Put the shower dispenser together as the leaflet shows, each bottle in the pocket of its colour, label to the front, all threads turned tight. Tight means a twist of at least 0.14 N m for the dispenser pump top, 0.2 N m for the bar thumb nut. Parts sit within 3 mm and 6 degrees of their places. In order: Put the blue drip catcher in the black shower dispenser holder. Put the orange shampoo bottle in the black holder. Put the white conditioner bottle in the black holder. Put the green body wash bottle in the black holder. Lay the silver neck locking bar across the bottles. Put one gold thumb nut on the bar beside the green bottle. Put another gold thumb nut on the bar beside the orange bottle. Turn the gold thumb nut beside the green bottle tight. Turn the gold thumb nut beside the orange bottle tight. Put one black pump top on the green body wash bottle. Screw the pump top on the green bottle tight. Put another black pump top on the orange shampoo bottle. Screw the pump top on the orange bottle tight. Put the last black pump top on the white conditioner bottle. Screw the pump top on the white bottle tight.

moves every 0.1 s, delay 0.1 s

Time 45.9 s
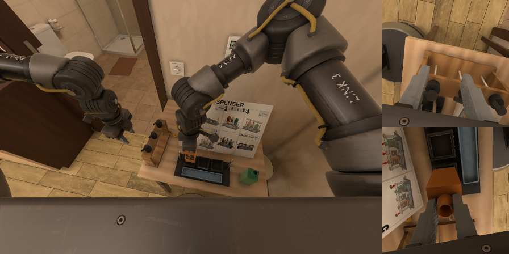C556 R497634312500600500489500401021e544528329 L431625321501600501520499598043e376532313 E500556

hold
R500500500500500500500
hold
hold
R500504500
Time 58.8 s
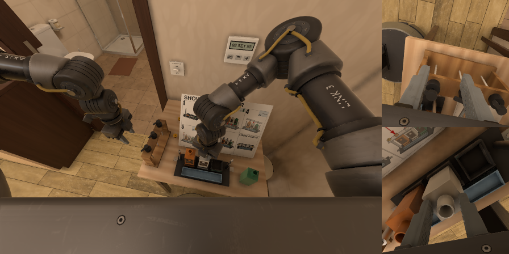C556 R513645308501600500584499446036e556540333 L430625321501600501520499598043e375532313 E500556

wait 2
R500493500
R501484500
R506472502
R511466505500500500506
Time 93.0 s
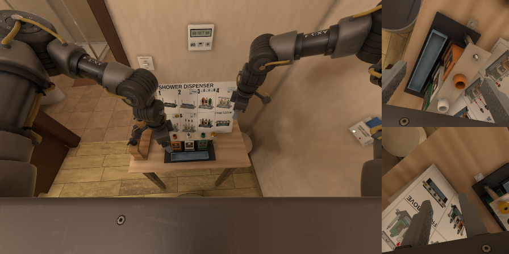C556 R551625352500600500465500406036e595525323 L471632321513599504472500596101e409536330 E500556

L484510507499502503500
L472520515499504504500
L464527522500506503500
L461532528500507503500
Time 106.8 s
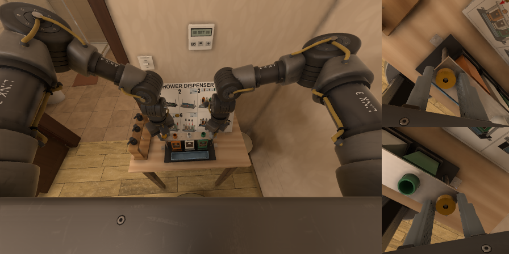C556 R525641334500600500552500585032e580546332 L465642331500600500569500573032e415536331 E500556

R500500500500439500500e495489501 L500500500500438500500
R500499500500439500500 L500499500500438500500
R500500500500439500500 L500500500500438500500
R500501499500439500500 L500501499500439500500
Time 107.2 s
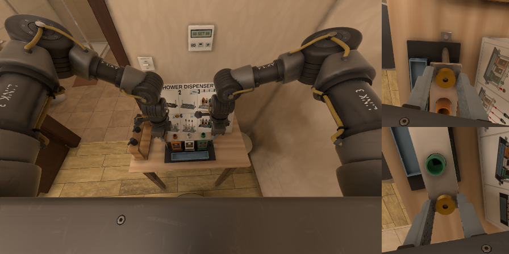C556 R525643335500600500482500598032e578544332 L465643332500600500502500600032e414540332 E500556

R500500500500438500500e494489499 L500500500500438500500e496507500
R500499500500439500500 L500500500500438500500
R500499500500439500500 L500499500500438500500
R500499500500439500500 L500499500500439500500
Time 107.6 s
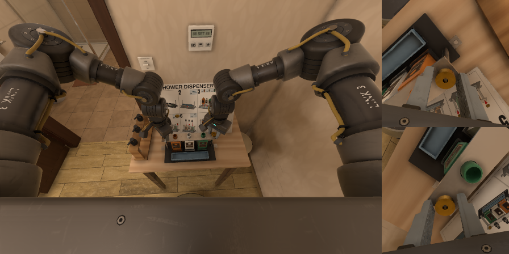C556 R525642335500600500411500545032e576539332 L465642332500600500421500561032e411543331 E500556

R500500499500438500500e494489499 L500500500500439500500e498506501
R500500500500439500500 L500500500500439501500
R500500500500439500500 L500499500500438501500
R500500500500439500500e494490499 L500499500500438500500
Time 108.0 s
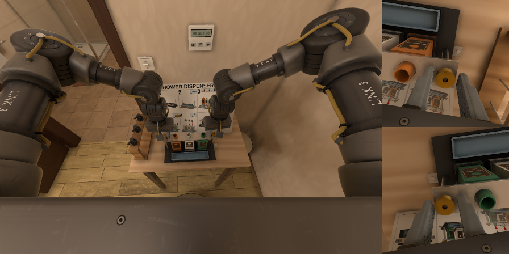C556 R525642335500600500403500475032e574536332 L464642332500600500400500494032e411545331 E500556

R501500500500439500500 L499500500500438500500
R500499500500439500500 L499500500500439500500e498506499
R500500500500439500500e501500500 L500500499500438500500e503495501
R500500500500439500500 L501499500500439500500
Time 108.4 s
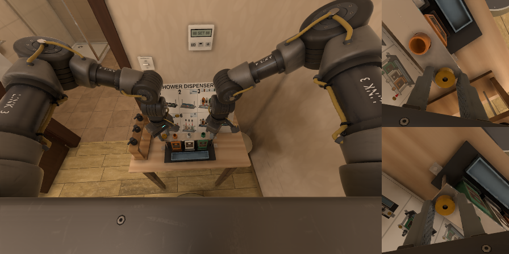C556 R525642334501600500463500407032e572532331 L464642332500600500446500416032e410548331 E500556

R500501500500439500500e503503500 L501500499500439500500e501499500
R500499500500439500500e503502500 L500500500500439500500
R500499500500439500500 L499500500500438500500e499500500
R500500500500439500500 L500499500500438500500e503497500
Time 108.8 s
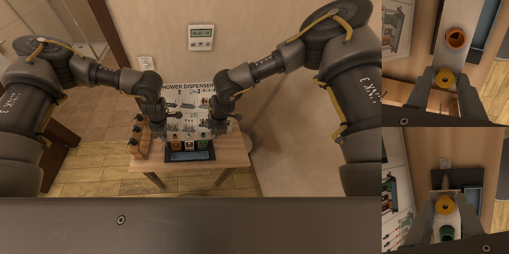C556 R525642335500600501533501406032e572533331 L464642332500600500515500401032e409547331 E500556

R500500500500439500500 L501499500500439500500
R500500499500440500500 L500500499500439500500e498503500
R500499500500452500468 L500500499500451500468
R500500500500473500500 L500500500500473500500
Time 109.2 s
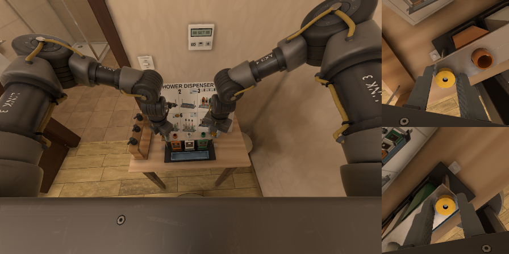C556 R525642335499600500595501469032e570530331 L464642332500600500588500453032e409548331 E500556

L500500500
hold
hold
hold
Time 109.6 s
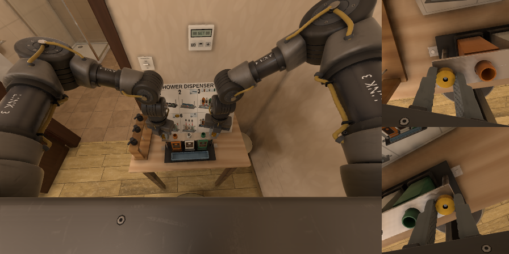C556 R525642335499600500599501483024e570530331 L464642332500600500594500466024e409548331 E500556

R500500500500513500500 L500500500500513500500
R500500500500535500500 L500500500500535500500
R500500500500553500500 L500500500500553500500e504493500
R500500500500561500500e505508501 L500500500500560500500
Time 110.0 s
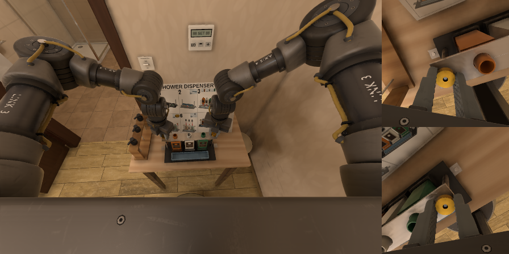C556 R525642335500600500585500447024e571531331 L464642332500600500574500433023e410547331 E500556

R500500500500562500500 L500500500500562500500
R500500500500563500500 L500500500500563500500
R500500500500561500500 L500500500500562500500e506491500
R500500500500561500500 L500500500500561500500
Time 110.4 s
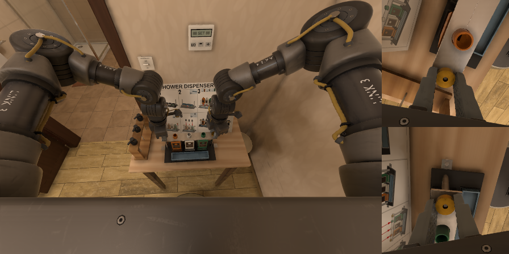C556 R525642335500600500527500404024e573534331 L464642332500600500510500401023e411545331 E500556

R500500500500562501500e505507500 L500500500500561500500
R500500500500563501500 L500500500500562500500
R500500500500562500500 L500500500500563500500
R500500500500562500500 L500500500500563500500e506491500
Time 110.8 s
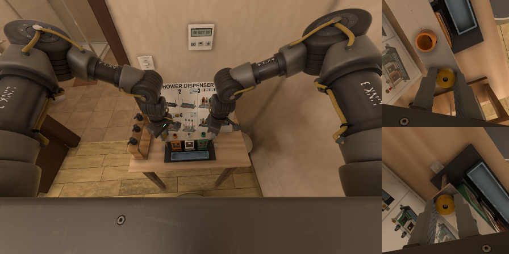C556 R525641335500600500447500415024e575537332 L464641332500600500434500425023e412541332 E500556

R500500500500562500500 L500500500500562500500
R500500500500562500500 L500500500500562500500
R500500499500562500500 L500500500500561500500
R500500499500562500500e503508500 L500500500501562500500e506490500
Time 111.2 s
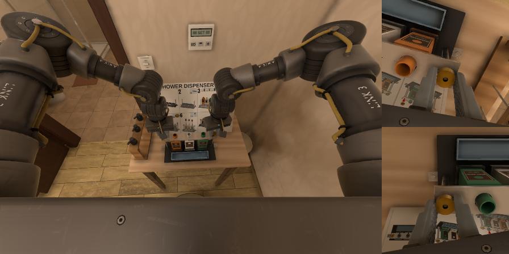C556 R525642335500600500402500482024e577541332 L464641332500600500400500500023e414538331 E500556

R500500499500562500500 L500500500501562500500
R500500499500562500500 L500500500500562500500
R500500499500562500500 L500500500500562500500
R499500499500562500500e503509500 L500500500500562500500e501499500
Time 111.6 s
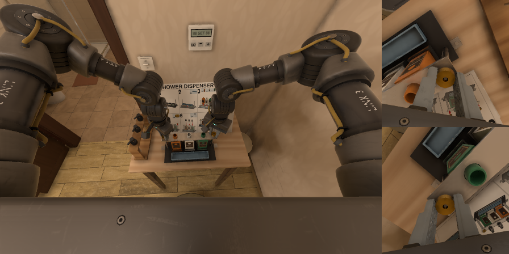C556 R525642335500600500428500569024e580547332 L464642331500600500440500580023e416534331 E500556

R499500499500562500500 L500500500500562500500
R499500500500562500500e498498500 L500500500500562500500
R499500500500562500500e499496500 L500500500500563500500e502497500
R499500500500562501500 L500500500500562500500e496505500
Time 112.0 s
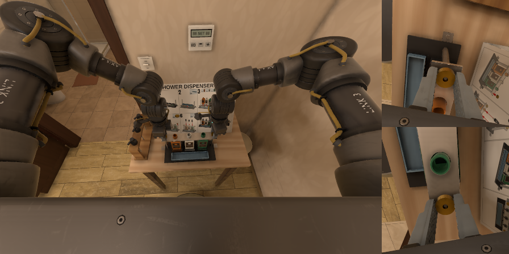C556 R525643335500600500492500600024e580549332 L464643332500600500509500600023e417534331 E500556

R499501500500563501500e502503499 L500500500500562500500
R499500500500562500500e498496500 L500500500500562500500
R499501500500561500500 L500500500500562500500
R499501500500562500500e501505500 L500500500500562500500
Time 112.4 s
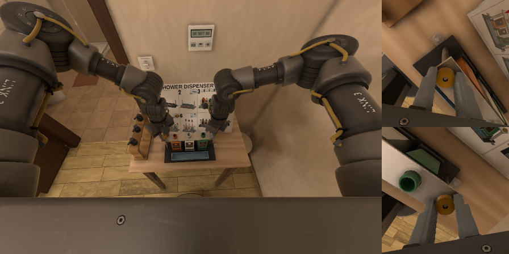C556 R525642335500600500576500565024e580547332 L464642332500600500586500551023e417533331 E500556

R500501500500549500500 L500500500500549500500
R500500500500528500500 L500500500500528500500
hold
hold
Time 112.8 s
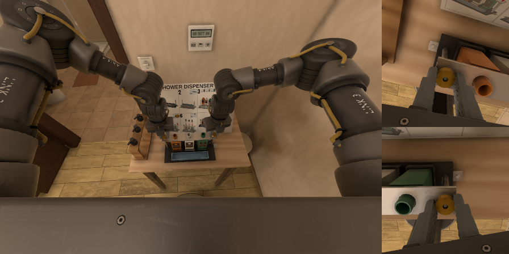C556 R525643335500600500597500525024e580549332 L464643332500600500600500509023e418532331 E500556

hold
R499500500500500500510 L500500500500500500510
R499500500500500500508 L500500500500500500509
hold
hold
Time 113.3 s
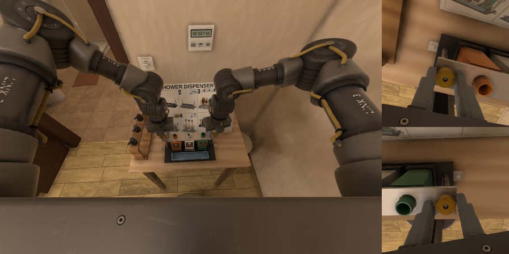C556 R525643335500600500597500525032e580549332 L464643332500600500600500508032e419532331 E500556

hold
hold
R501500499500487500500 L500500500500487500500
R501500499500465500500 L500500500500465500500
R500500500500447500500e499491501 L500500500500447500500
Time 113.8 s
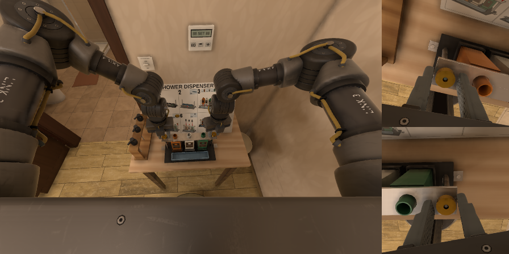C556 R525643334500600500593500536032e580549332 L464643332500600500598500519032e418533331 E500556

R500500500500440500500 L499500500500440500500
R500500500500438500500 L500500499500438500500
R500500500500438500500e496490501 L500500499500437500500e495507500
R500500500500437500500 L501500500500437500500
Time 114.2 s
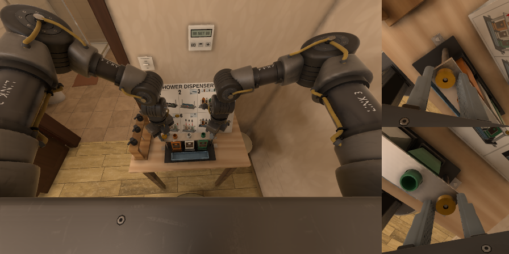C556 R525643334500600499540500592032e579545332 L465642332500600500555500584032e415536331 E500556

R500499500500438500500 L500500500500438500500
R500500500500438500500e495489500 L500500500500439500500
R500500500500438500500 L499500500500439500500
R500500500500439500500 L500500500500439500500e497507500
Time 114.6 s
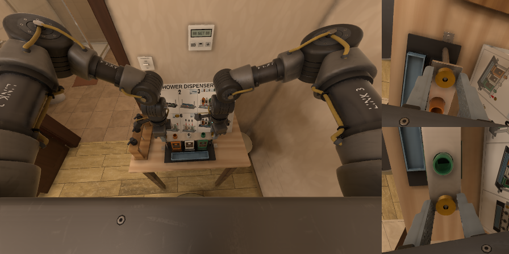C556 R525643335500600500458500591032e577541332 L464642332500600500474500597032e413540331 E500556

R500499500500439500500 L500500499501438500500
R500499500500438500500e496489500 L500500500501438501500
R500500499500438500500 L500500499500438500500
R500500499500438500500e493488499 L500500500500438500500
